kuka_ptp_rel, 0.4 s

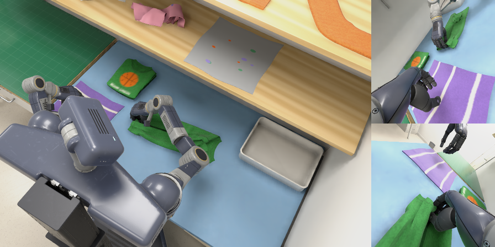R joints -5 56 -66 54 79 -62 -54, 467 153 815, 0 0 -100, -14 99 0, 0, tips 17 47 118, 20 61 124, 4 61 123, -13 61 122, -28 63 109. L joints 76 23 -21 105 51 -115 -63, 334 411 902, 0 0 -100, -83 56 0, 27, tips 15 -26 124, 21 -67 125, 4 -68 125, -12 -68 122, -28 -70 110. Torso joints 580. Base. Camera -202 -395 2224, 47 22 -86, 50 -87 6

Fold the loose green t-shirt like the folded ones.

R: PTP_REL {A1 0.92, A2 -0.37, A3 -0.06, A4 0.65, A5 -0.15, A6 -0.30, A7 -0.30}
R: SET_thumb({thumb_x 1.7, thumb_y 15.0, thumb_z -7.6})
R: SET_index({index_x 0.2, index_y -8.6, index_z -3.6})
R: SET_middle({middle_x 0.5, middle_y -6.5, middle_z -1.2})
R: SET_ring({ring_x 0.0, ring_y -1.0, ring_z 0.0})
R: SET_little({little_x -0.2, little_y -2.5, little_z 0.0})
